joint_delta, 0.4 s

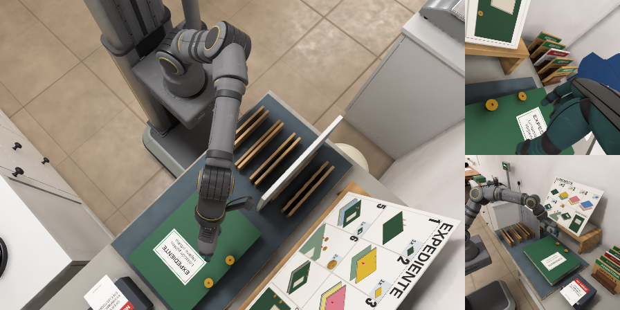R joints -16 42 -71 80 33 49 11, 508 -306 1015, 0 0 -100, 47 -88 0, 41, tips 13 3 104, 13 76 106, 5 37 62. Torso joints 495. Base. Camera 570 -296 1833, -21 21 -95, 72 70 0

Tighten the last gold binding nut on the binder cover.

done
